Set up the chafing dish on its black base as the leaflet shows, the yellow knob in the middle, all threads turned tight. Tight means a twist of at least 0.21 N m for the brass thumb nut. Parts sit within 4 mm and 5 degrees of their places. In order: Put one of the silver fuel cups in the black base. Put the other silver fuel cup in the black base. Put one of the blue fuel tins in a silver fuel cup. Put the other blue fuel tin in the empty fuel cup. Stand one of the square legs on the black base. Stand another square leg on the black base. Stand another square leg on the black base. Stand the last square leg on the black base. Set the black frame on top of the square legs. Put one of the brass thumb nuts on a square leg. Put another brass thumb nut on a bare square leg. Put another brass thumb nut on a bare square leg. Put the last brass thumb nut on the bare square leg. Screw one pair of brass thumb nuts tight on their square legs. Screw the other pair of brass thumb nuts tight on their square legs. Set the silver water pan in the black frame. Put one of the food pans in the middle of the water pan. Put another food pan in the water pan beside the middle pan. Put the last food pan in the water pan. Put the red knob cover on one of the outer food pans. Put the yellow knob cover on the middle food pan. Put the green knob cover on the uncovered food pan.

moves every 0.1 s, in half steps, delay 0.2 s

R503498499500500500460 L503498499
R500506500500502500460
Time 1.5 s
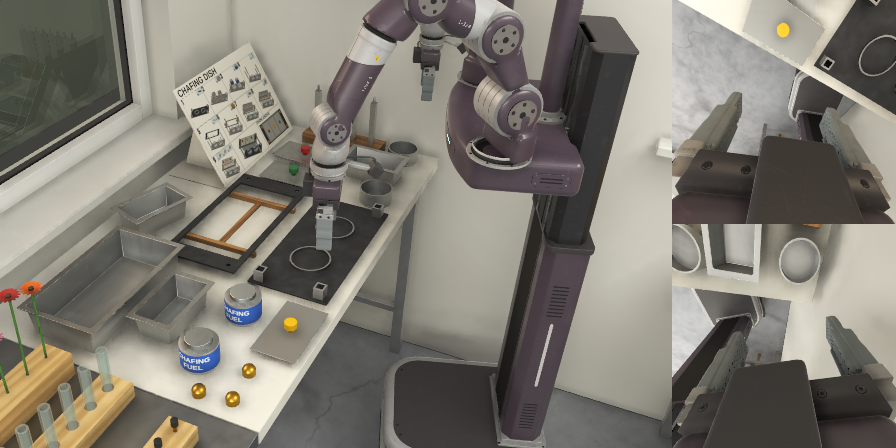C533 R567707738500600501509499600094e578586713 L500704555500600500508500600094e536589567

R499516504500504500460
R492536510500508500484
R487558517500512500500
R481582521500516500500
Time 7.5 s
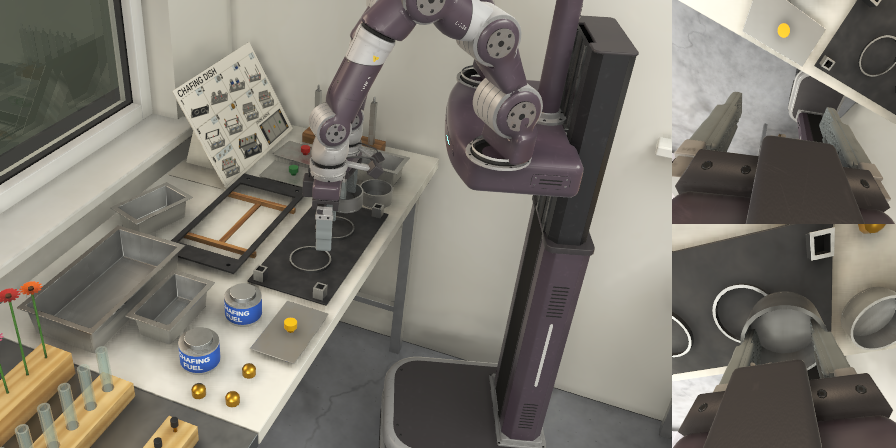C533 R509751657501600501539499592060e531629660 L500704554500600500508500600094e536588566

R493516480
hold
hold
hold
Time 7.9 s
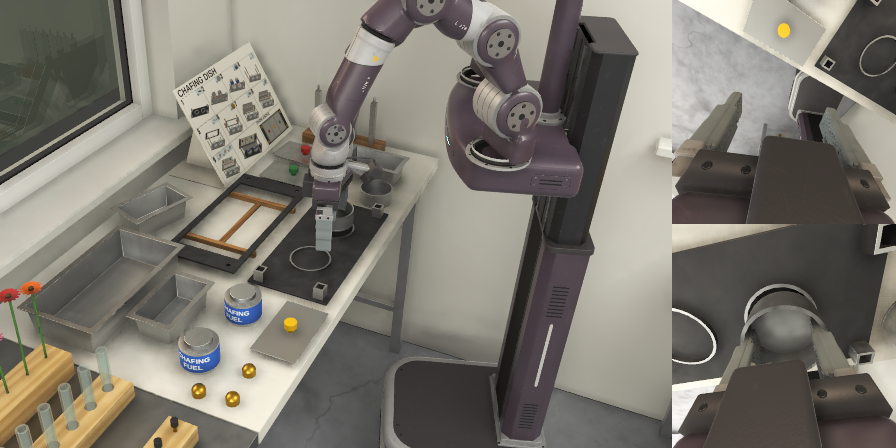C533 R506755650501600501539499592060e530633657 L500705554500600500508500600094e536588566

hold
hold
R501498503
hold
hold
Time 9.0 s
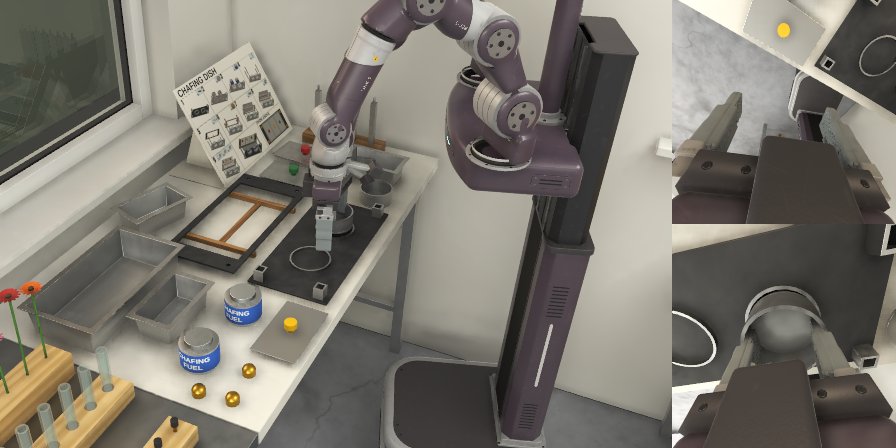C533 R505758649500600501539499592060e529635657 L500704554500600500508500600094e536588566

R502512501
hold
hold
hold
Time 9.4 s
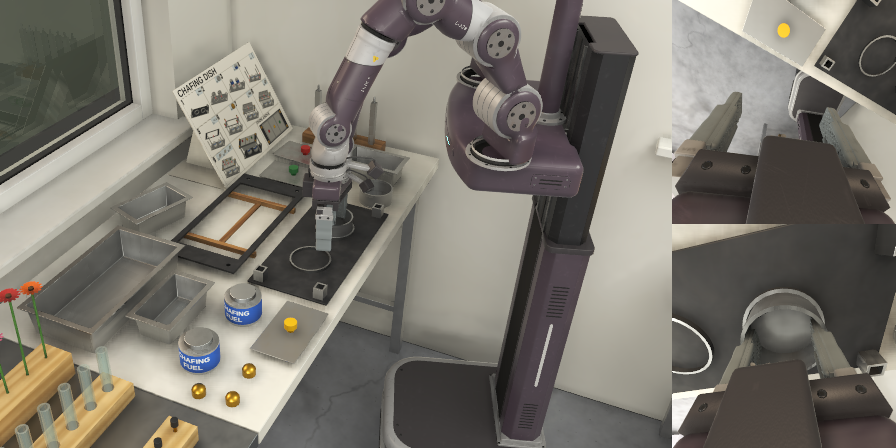C533 R505761649500600500539500592060e529638656 L500704554500600500508500600094e536588566

R501498503500500500490
R501498503500500500490
R502498501500500500490
R502500501
hold
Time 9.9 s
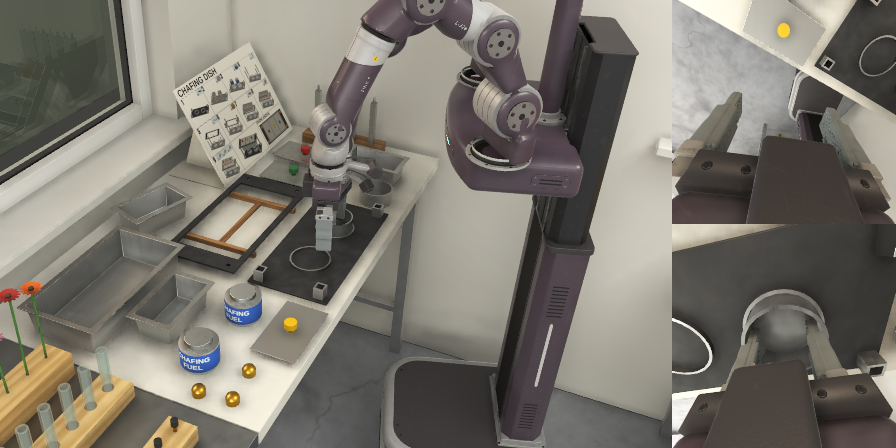C533 R505761649500600500539500592050e529638656 L500704554500600500508500600094e536588566

hold
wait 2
R502484501
R503470503
R505452504
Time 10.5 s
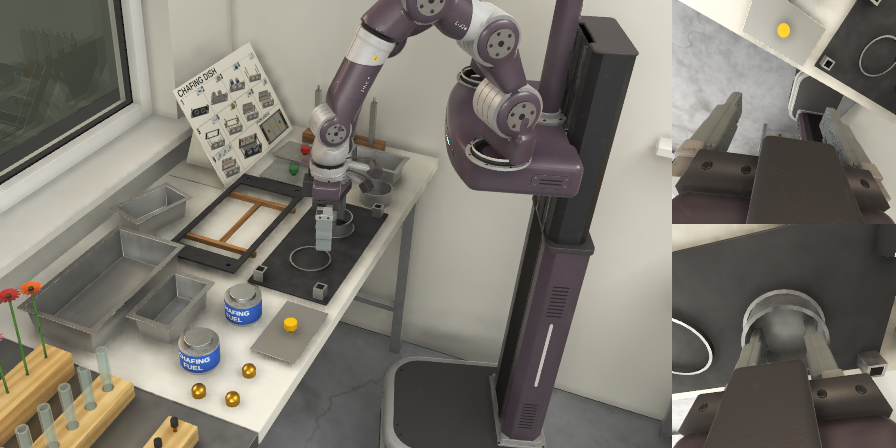C533 R505761649500600500539499592045e529637656 L500705554500600500508500600094e536588566

R508442512
R523448535
R541464561
R559484587
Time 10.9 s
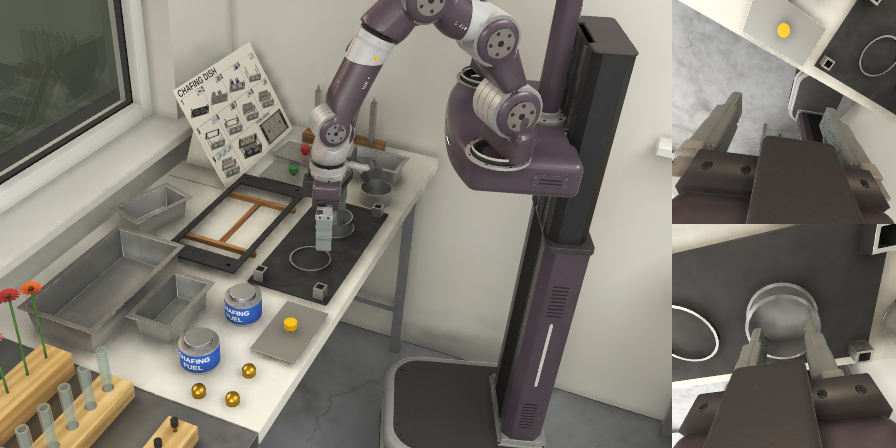C533 R506750651500600500539500592045e531627659 L500705554501600500508500600094e536588566

R570498602498502499500
R575510608e519498580 Le498500499
R575516608e524508584
R567518598e512512580
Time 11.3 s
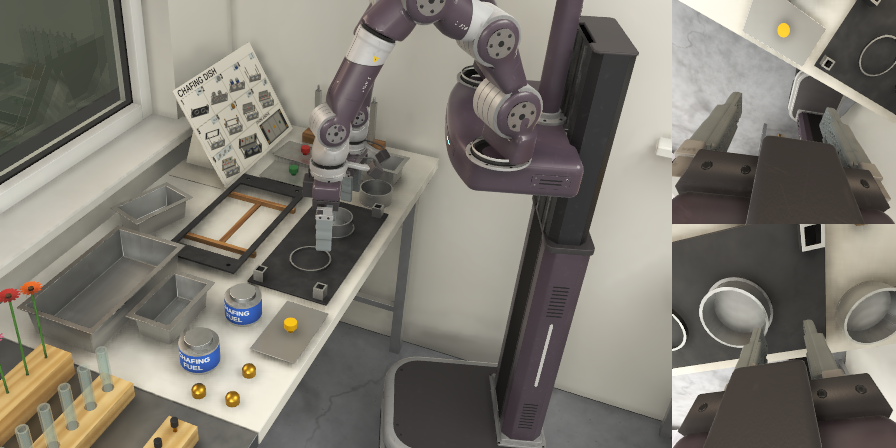C533 R519748668500600499540501592045e535623673 L500704554501600500508500600094e536588566

R559518582e509514572
R543514557e508514557
R528510534500500500500
R511504517
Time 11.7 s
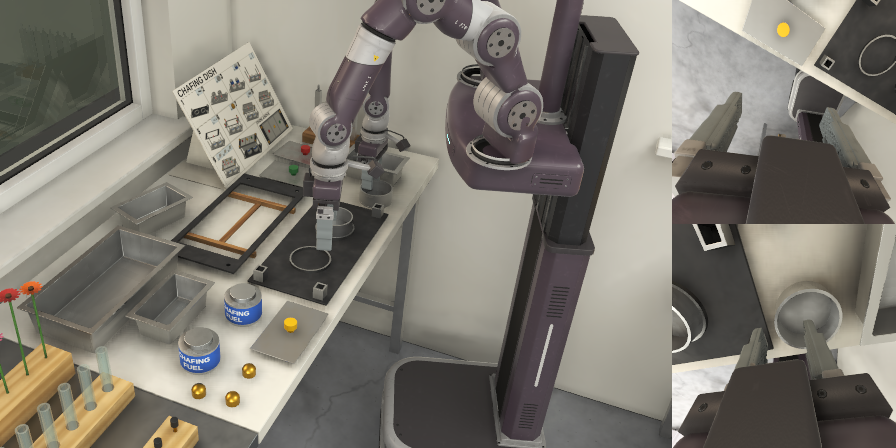C533 R532752687500600499540500592045e537625688 L500705555500600500508500600094e536588566

hold
hold
hold
hold
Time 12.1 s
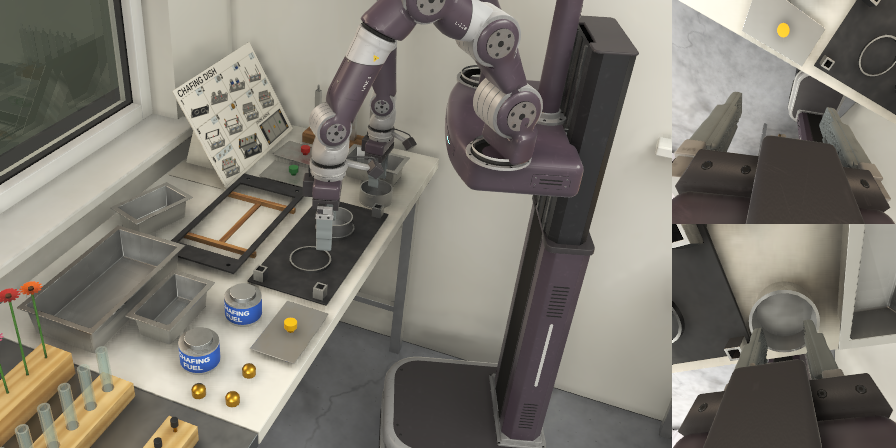C533 R534753690500600500540500592045e538626689 L500704555500600500508500600094e536588566

R502498501
R502502501
R502512501
R499526502e476526506
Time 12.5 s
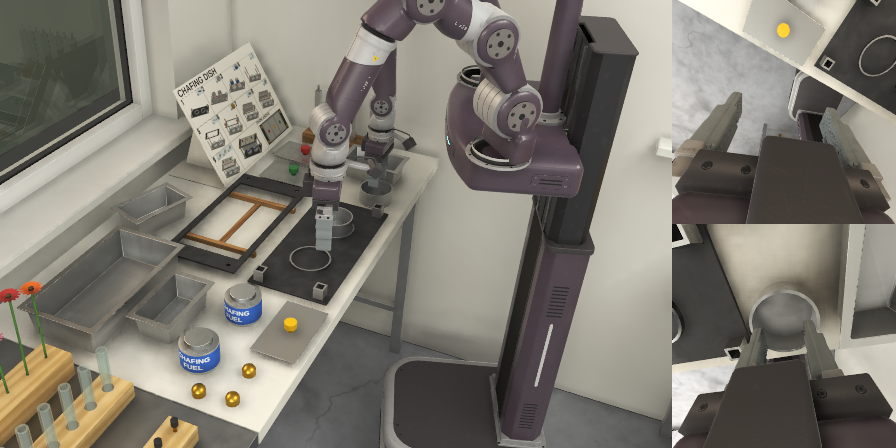C533 R534753690500600500540500592045e538626689 L500704555500600500508500600094e536588566

R499540502
R502544501
R502534501
R502518501
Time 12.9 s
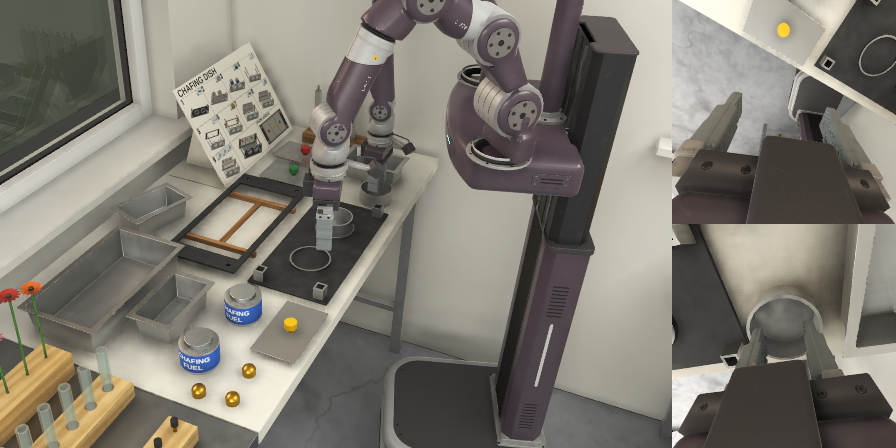C533 R533758690500600500540500592045e535631690 L500704555500600500508500600094e535588566

hold
hold
hold
hold
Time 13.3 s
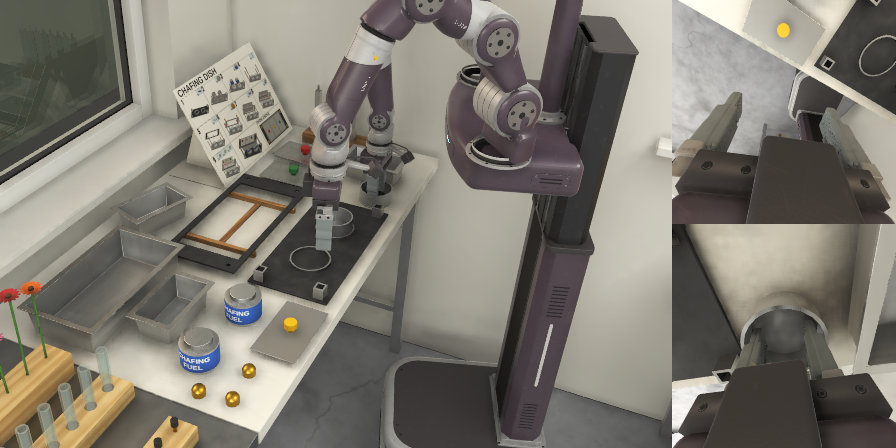C533 R533763690500600500540500592045e534636690 L500704555500600500508500600094e535588566

R502498501500500500518
hold
hold
hold
R502492501
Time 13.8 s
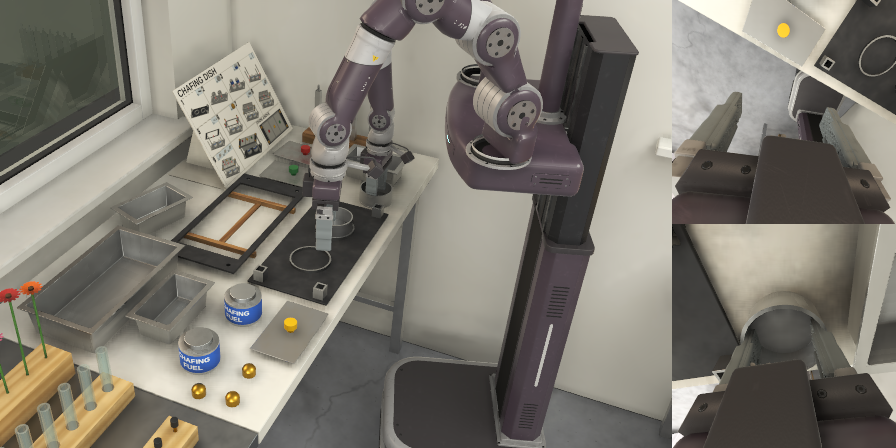C533 R533763691500600500540500592060e534636690 L500704555500600500508500600094e535588566

R502482501
R500460500
R500434500
R499414497
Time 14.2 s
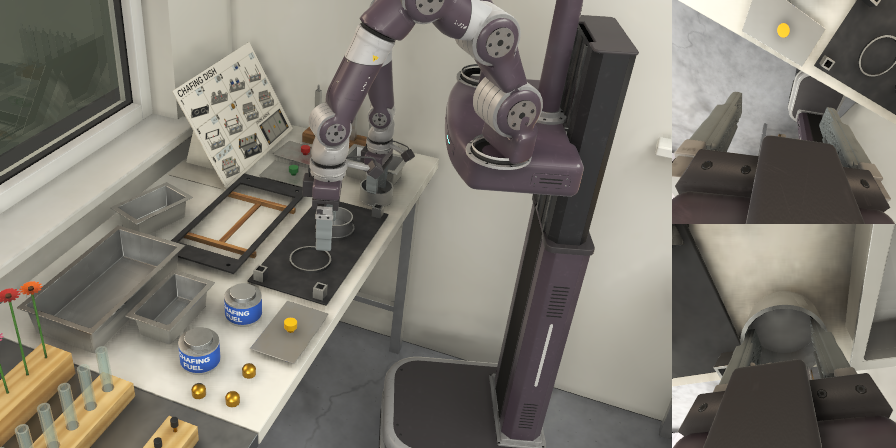C533 R533759691500600500540500592060e535632690 L500704555501600500508500600094e535588566

R498404493e505408491 Le507504503
R488410474e490412475 Le507504503
R475426448e481428450 Le506504502
R458448420e473450424 Le504502501
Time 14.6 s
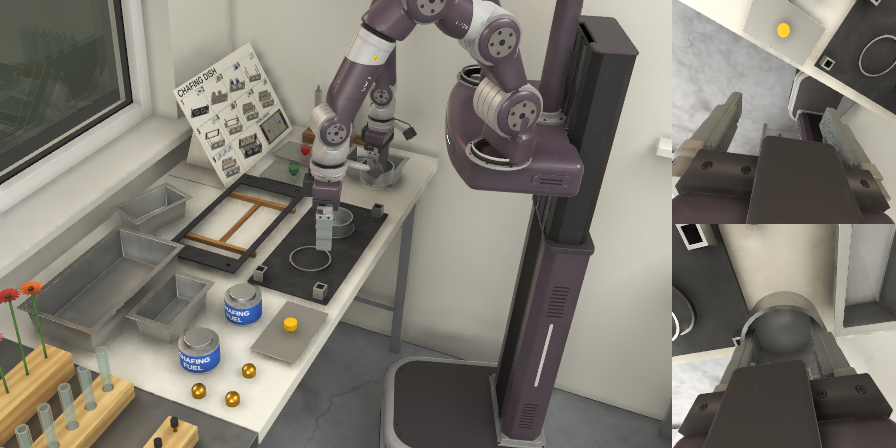C533 R533743689499600500540500592060e537618689 L500704555500600500508500600094e536588566

R447470398e486476409
R439488385e500498406 Le500500500
R439500380500498500500e499516408
R437510380
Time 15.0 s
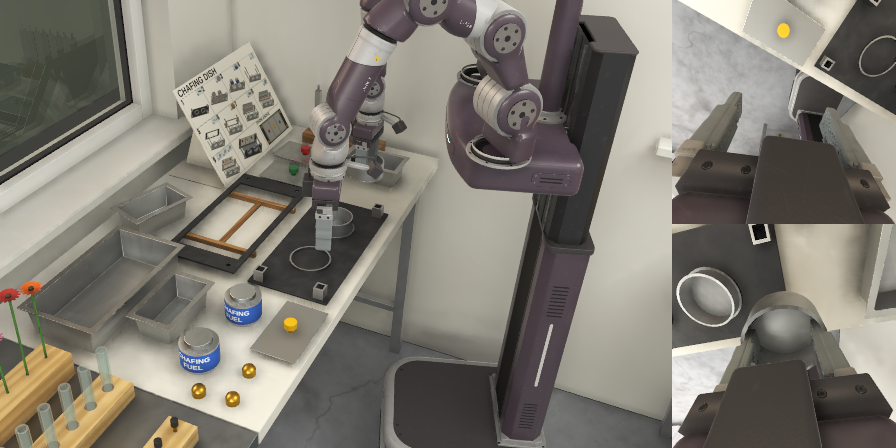C533 R521734669500600500540500592060e533608670 L500705555501600500508500600094e537589567

R439520380
R438526382
R440532383
R441540385
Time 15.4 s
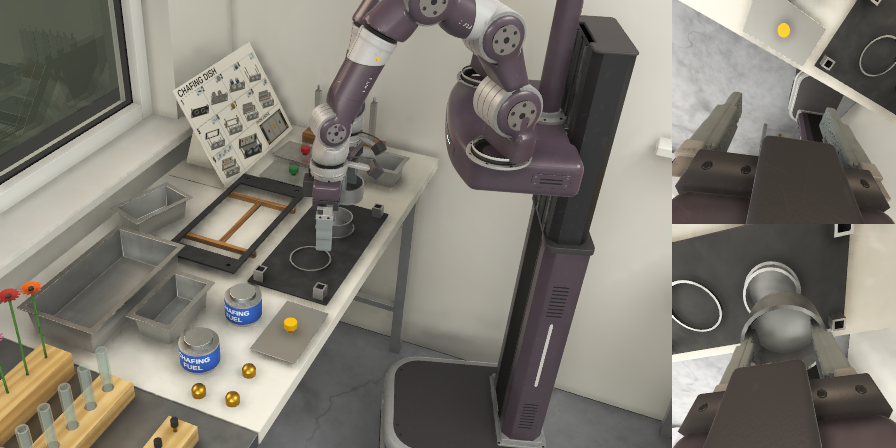C533 R509737648500600501539499592060e532612657 L500704554500600500508500600094e537589567

R442546388
R448550401
R459550418
R472544444
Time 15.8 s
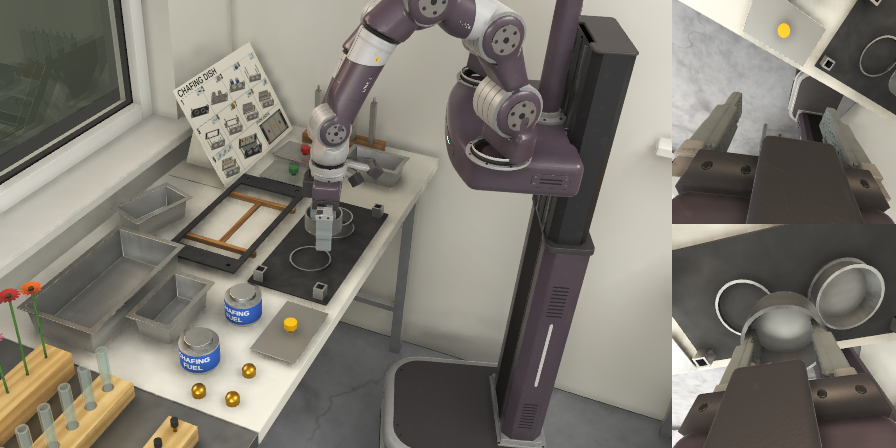C533 R495747622501600501539499592060e528631641 L500705554500600500508500600094e537589567

R486536469
R496522488
hold
R500500500
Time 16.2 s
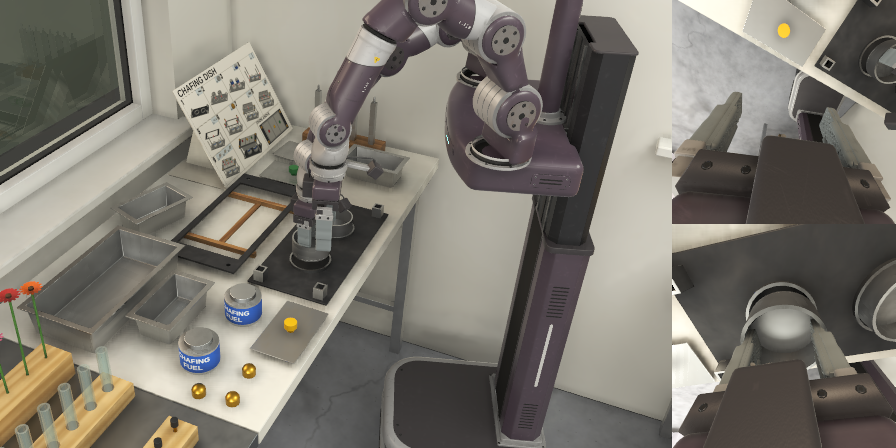C533 R491754615501600500539500592060e528642637 L500705554500600500508500600094e537589567

hold
R502498501
hold
R502502501
R502508501
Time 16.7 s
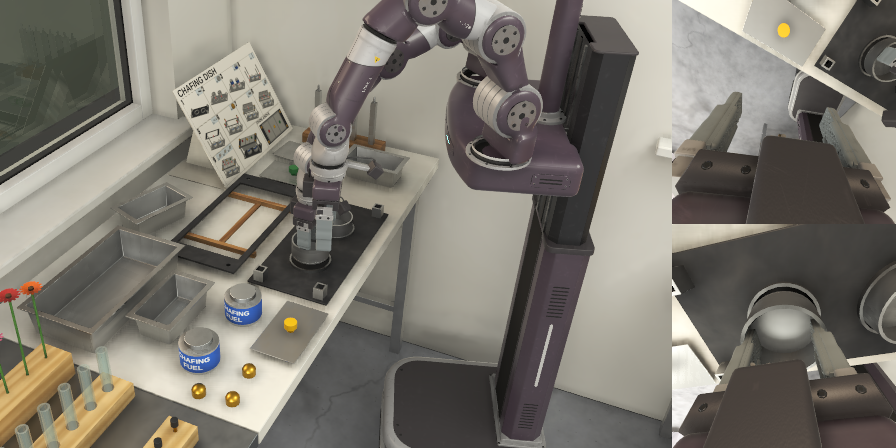C533 R491755614500600500539500592060e528642637 L500705554500600500508500600094e537589567

R502514501
R503520503
R501520503
R501516503
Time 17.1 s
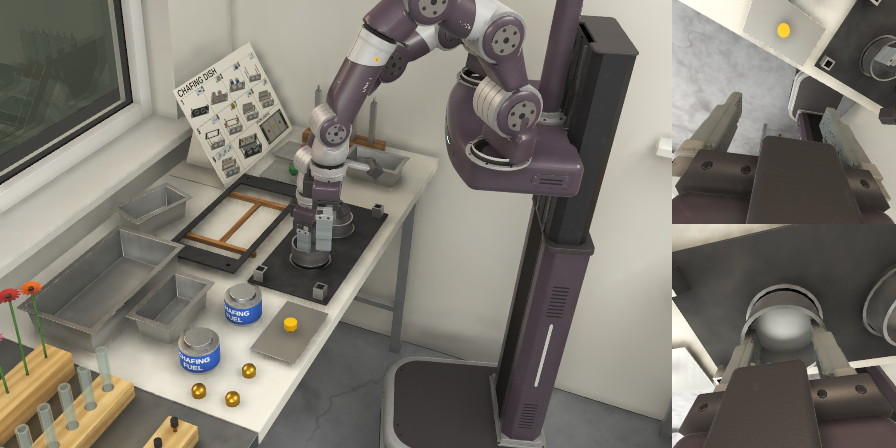C533 R491758614500600500539500592060e528646637 L500704554500600500508500600094e537589567

R502508501
R502502501
hold
R502498501502500501490
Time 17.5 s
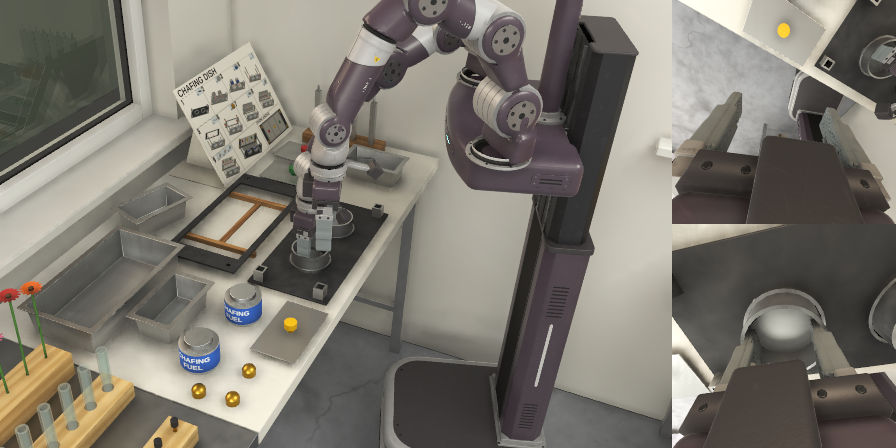C533 R491760614500600499539500592060e528648637 L500704554500600500508500600094e537589567

R502498501502500501490
R501500503500500500490
R503498503500500500495
hold
hold
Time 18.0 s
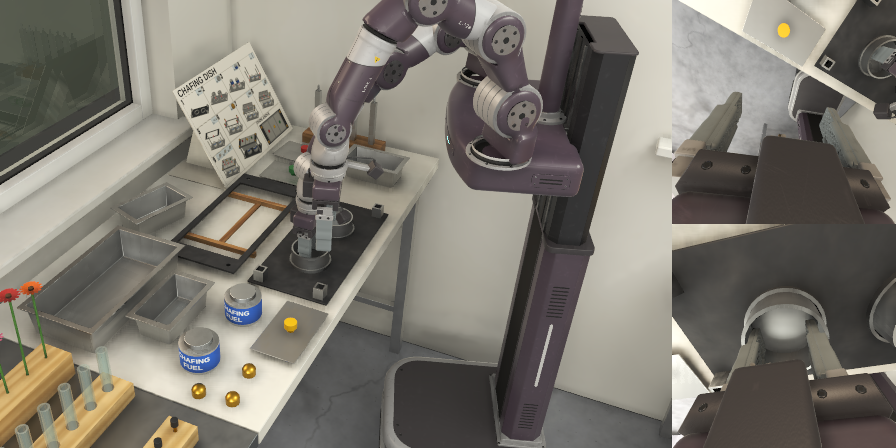C533 R491761614500600500539500592045e528648637 L500705554500600500508500600094e537589567

hold
hold
R501486503
R501468503
R502444507
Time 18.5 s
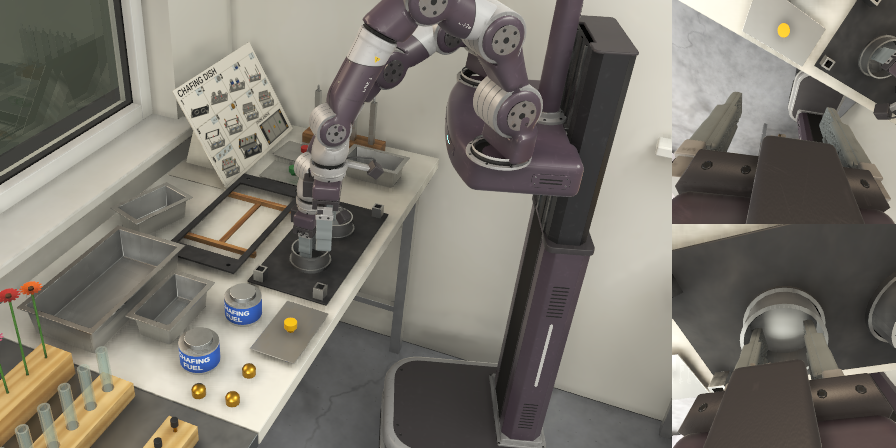C533 R491760614500600500539500592045e528648637 L500704554500600500508500600094e537589567

R506426517500500500495
R510414547500498500500
R518412577500494500500
R521420602501492498500
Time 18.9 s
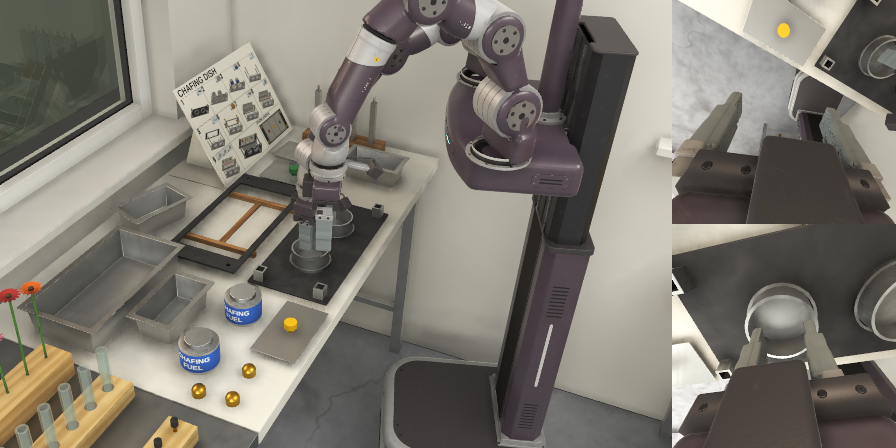C533 R491748617499600500539500592040e528633639 L500705554501600500508500600094e537589567

R525430614501492498500
R525440621501492498500
R526444623501492498500
R528448624501492498500
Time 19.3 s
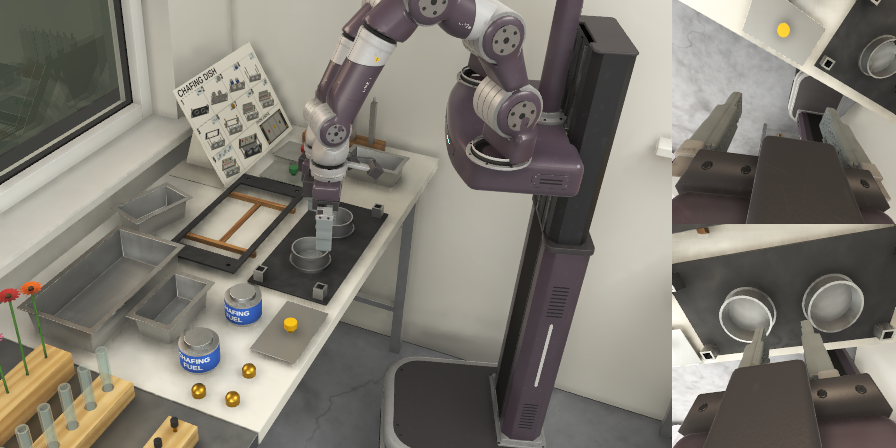C533 R496733637499600499534501594040e530614653 L500704555501600500508500600094e537589567

R527450626501492498500
R528454628503492499500
R526456628503492499500
R526458628503492499500
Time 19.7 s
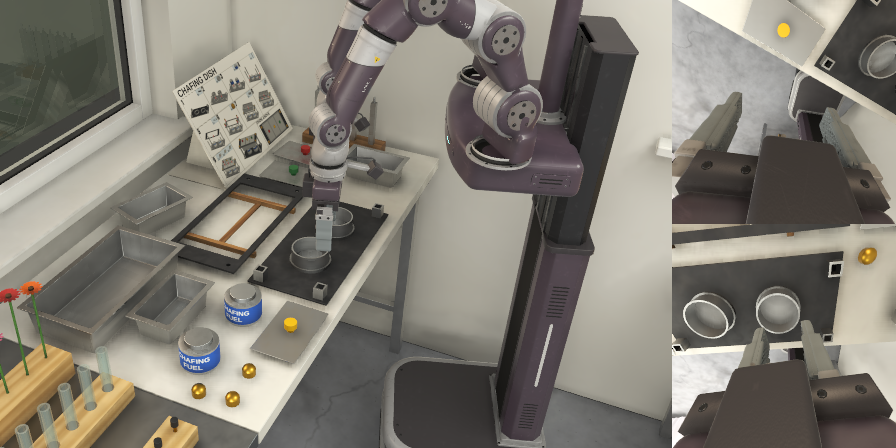C533 R501722663499600499528502596040e534602670 L500705554501600500508500600094e537589567

R527460626501492498500
R524466616501492498500
R522472600503492499500
R517480573
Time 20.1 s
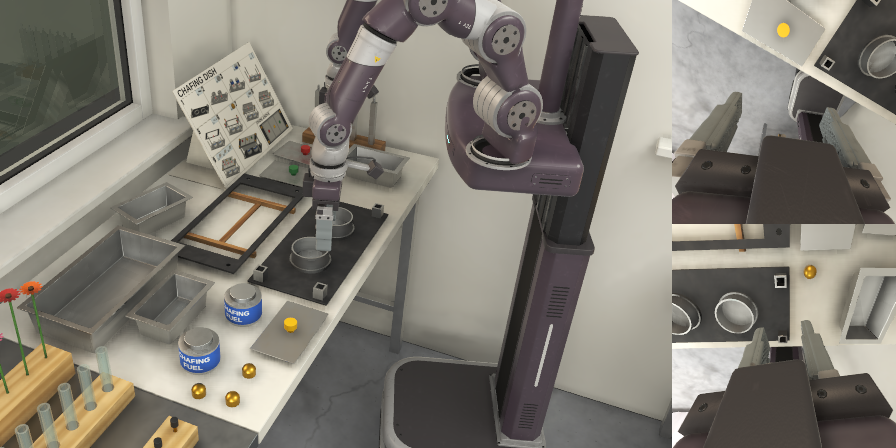C533 R506714688499600498523502597040e540595686 L500704555500600500508500600094e537589567

R511486545
R507492522
R503496508500498500500
hold
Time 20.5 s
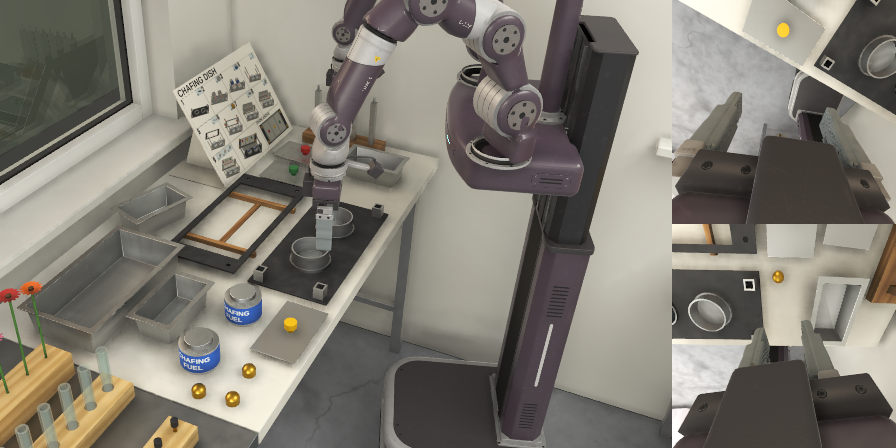C533 R509710701500600499520501598040e543593692 L500704555500600500508500600094e537589567

hold
B501500499
B504501490
L502498501 B512502475
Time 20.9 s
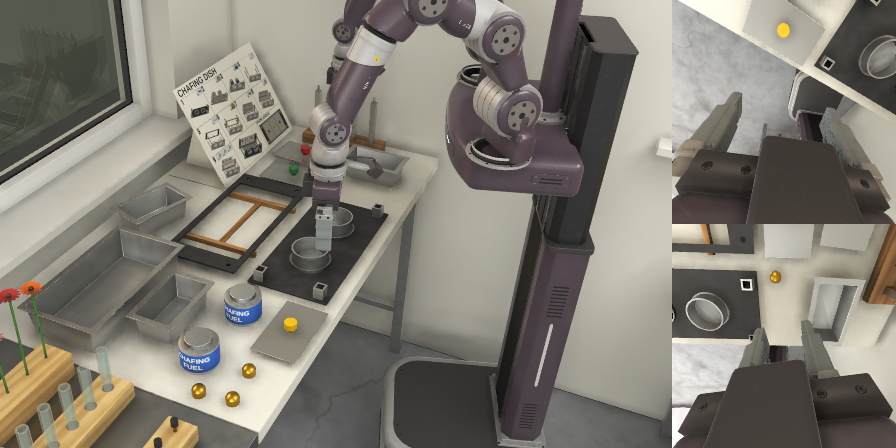C533 R509710702500600499519501598040e543593692 L500704555500600500508500600094e537589567

B520504457
B527505443
B530505435
B531505433
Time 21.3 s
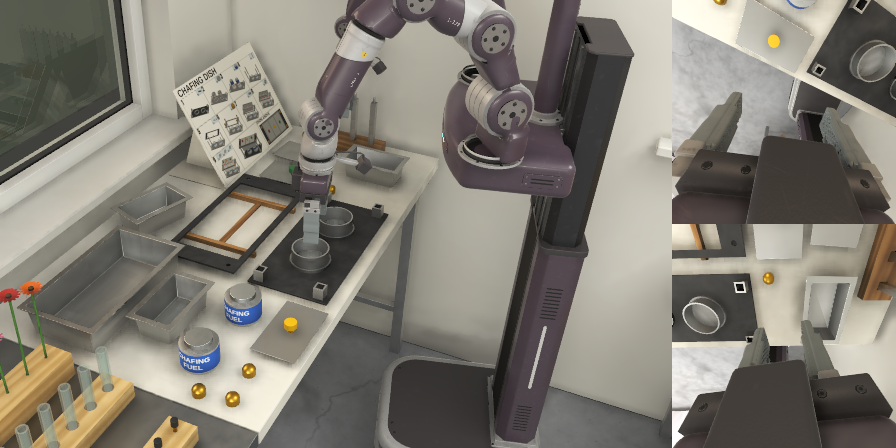C533 R511710709499600499528501596040e543593697 L489704563500600500517500599094e523589574

B529505438
B524504448
B517503463
B508502481
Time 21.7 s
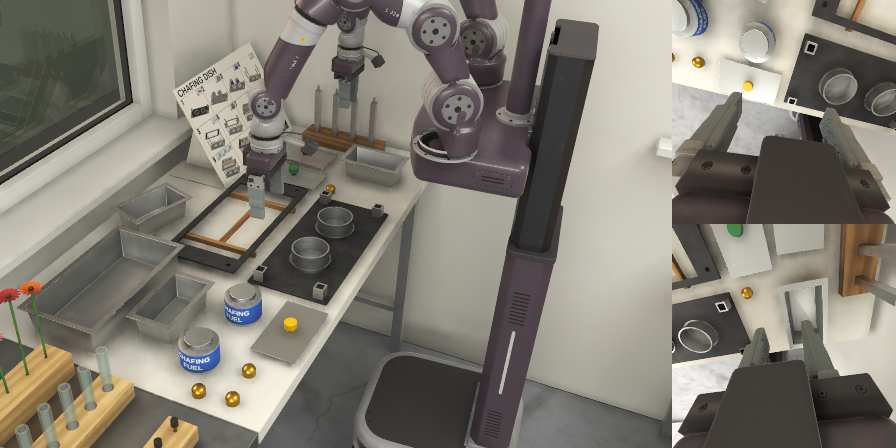C533 R513710723500600499543501590040e544593705 L467705583501600500533500594094e506589585

hold
hold
R503498499
hold
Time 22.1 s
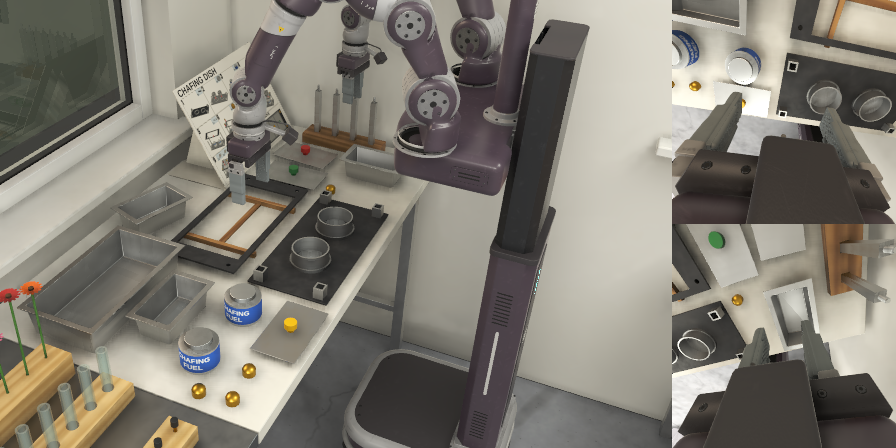C533 R516710728499600499549501587040e545593708 L460704592500600500539500592094e500588591

hold
hold
hold
hold
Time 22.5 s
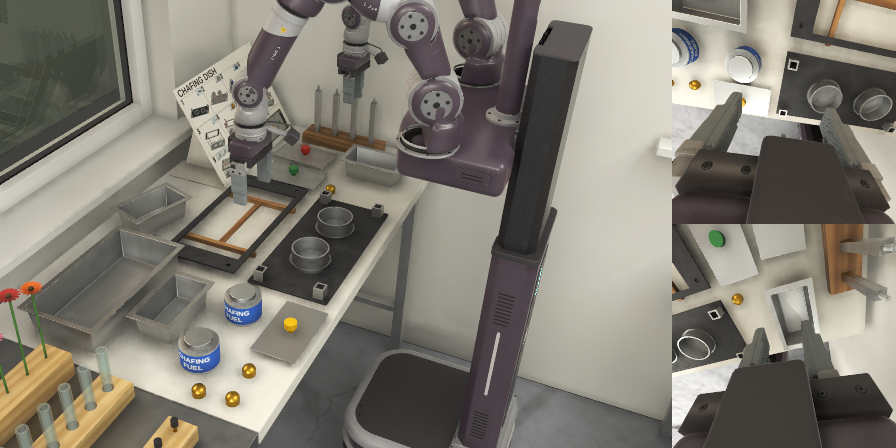C533 R515710728500600499549501587040e545593708 L460705592501600500539500592094e499589591

hold
hold
L497506490
L494514476
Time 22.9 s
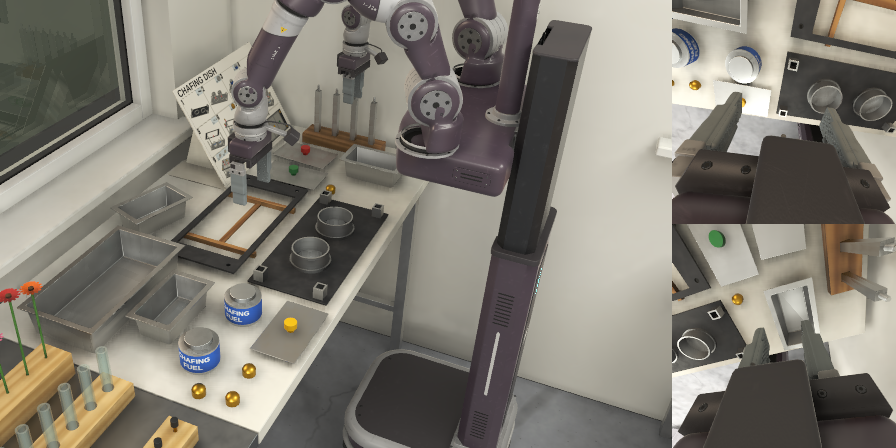C533 R516710728499600499549501587040e545593708 L461704591500600500539500592094e499589591

L487528455
L483540433
L475554413
L471562401
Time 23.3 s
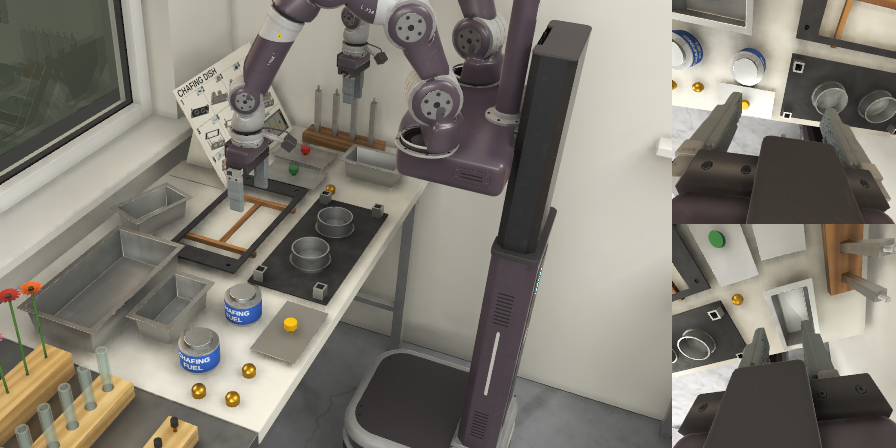C533 R516710728499600499549501587040e545593708 L459708587501600500539500592094e497591588

L469568396
L467568395
L467566395
L470566394
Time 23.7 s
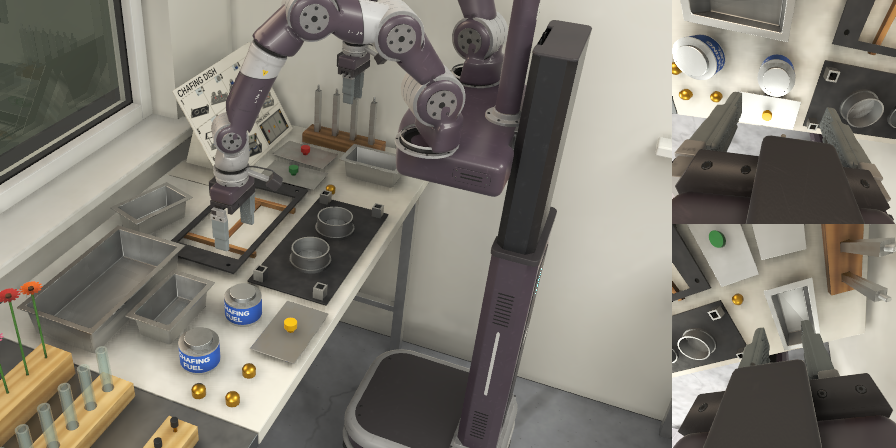C533 R516710728499600499549501587040e545593708 L452722565501600501539499592094e487608573

L470566394
L471564397
L472558406
L477550421
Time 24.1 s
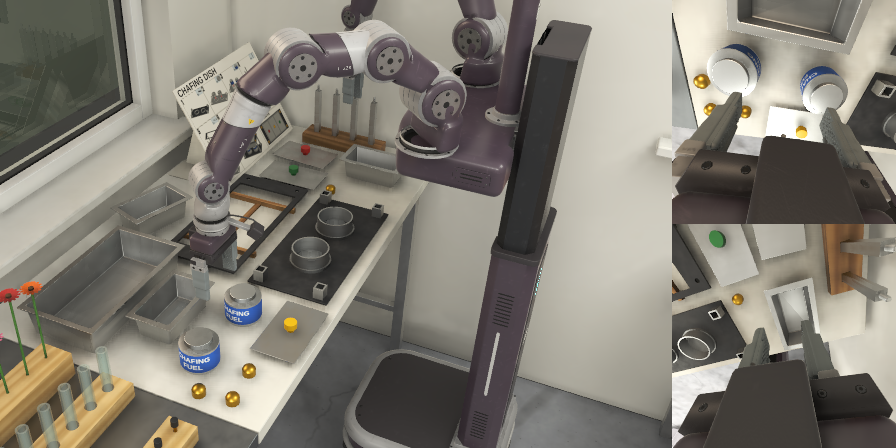C533 R516710728499600499549501587040e545593708 L445735547501600501539498592094e483621562

L485534445497498503500
L491520467
L495506485
hold
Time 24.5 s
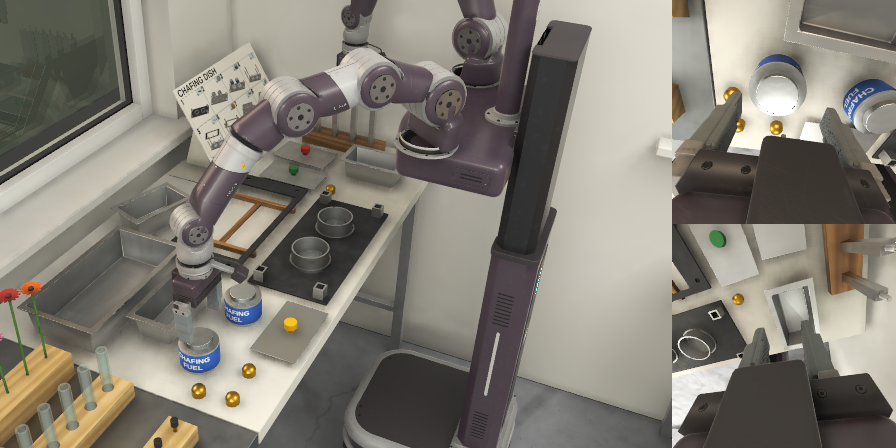C533 R516710728499600499549501587040e545593708 L440745531501600501539499592094e482638554

hold
hold
hold
hold
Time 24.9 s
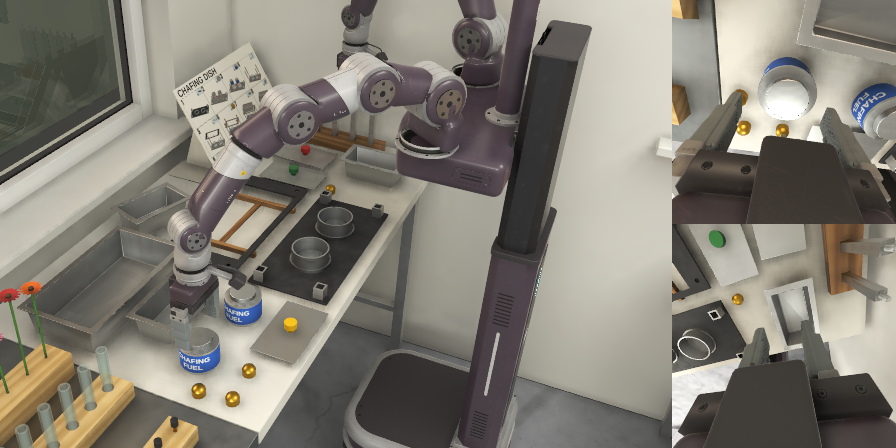C533 R516710728499600499549501587040e545593708 L439747529500600500538500592094e482640553

L504496501
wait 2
L502496501
hold
L502498501
L502508505
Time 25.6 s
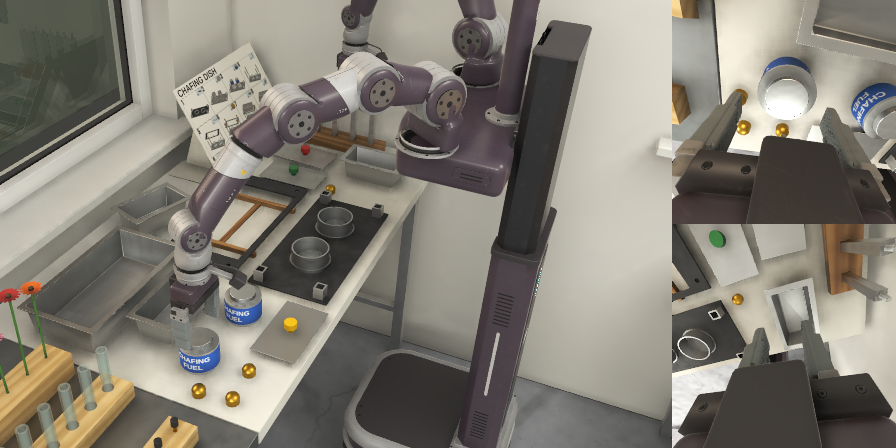C533 R516710728499600499549501587040e545593708 L439746529500600500538500592094e482639553

L502520507
L502536507
L500548504500502500500
L500544504
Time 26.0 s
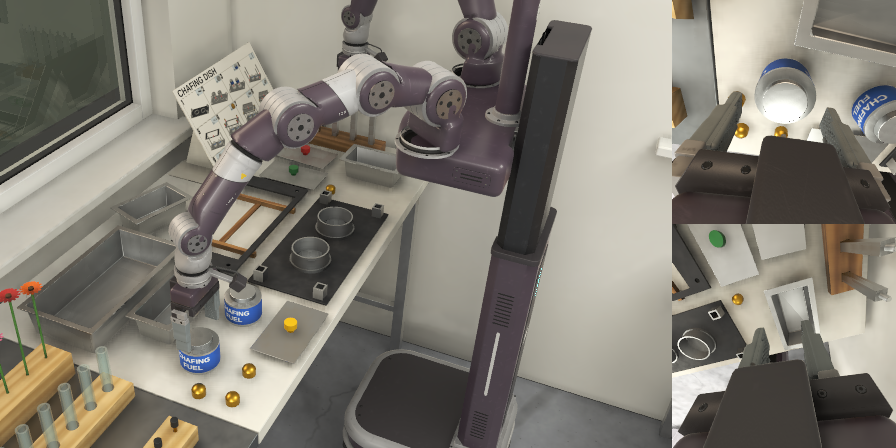C533 R516710728499600499549501587040e545593708 L439751529500600500538500592094e482643553

L501532503
L502514501
hold
hold
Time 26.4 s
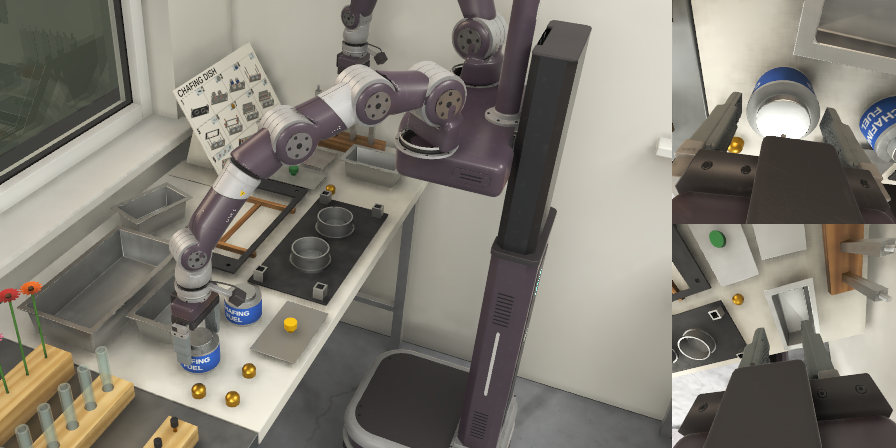C533 R516710728499600499549501587040e545593708 L439758530501600500539499592094e482650553

L502496501500500500481
hold
hold
hold
L504496501
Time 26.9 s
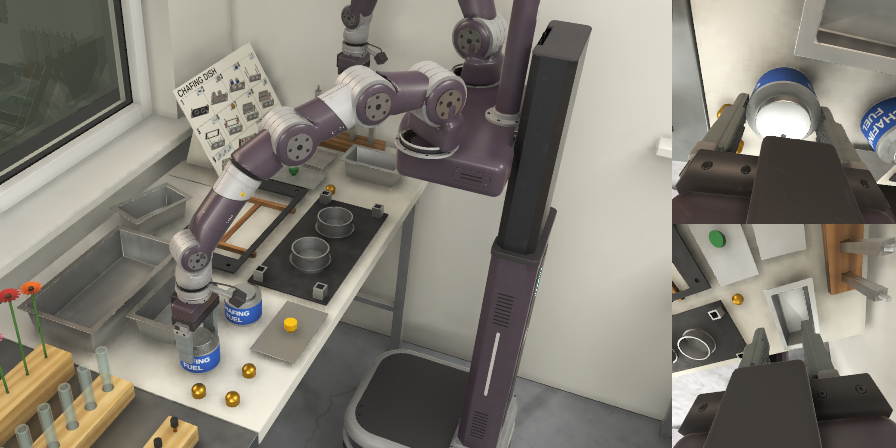C533 R516710728499600499549501587040e545593708 L439758530500600500539500592079e482651553

L504486501499500502496
L504472501
L502444505
L510422514
L520404531
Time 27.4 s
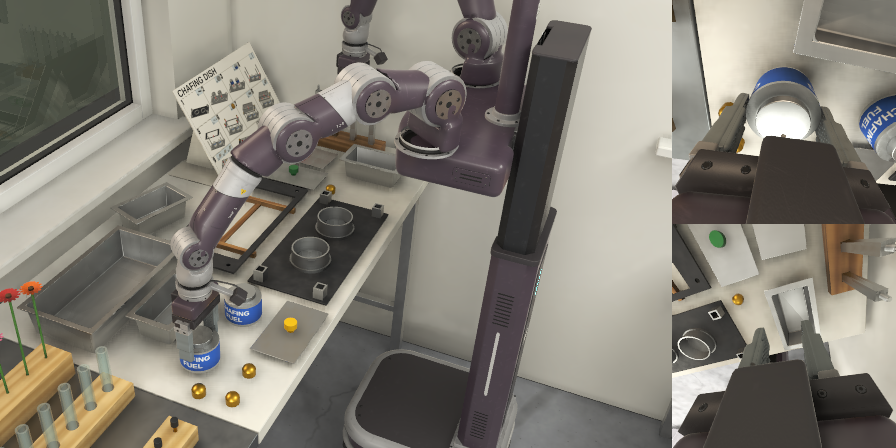C533 R515710728500600499549501587040e545593708 L439755530500600500539500592079e482645554

L535400554
L549414579
L561434598
L568458609
